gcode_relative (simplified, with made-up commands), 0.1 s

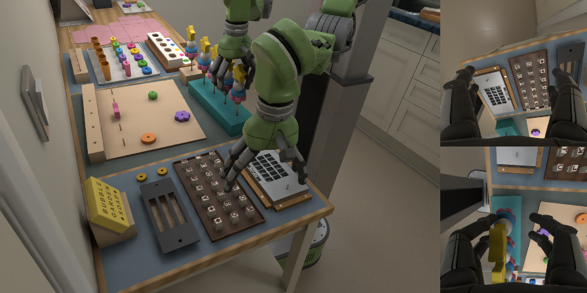R 271 69 154, 0 0 -100, 99 17 0, 54, tips 19 -35 146, 18 35 146, -18 35 146, -18 -35 146. L 347 425 148, 0 0 -100, 98 -18 0, 126, tips 18 74 147, 18 -74 147, -18 -74 147, -18 74 147. Base. Camera 581 799 576, -27 -72 -64, -94 34 2

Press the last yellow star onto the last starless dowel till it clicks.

T1 G91 G1 X-3.7 Y-6.8 Z0.0 A0.0 B0.3 C0.0 S54.4
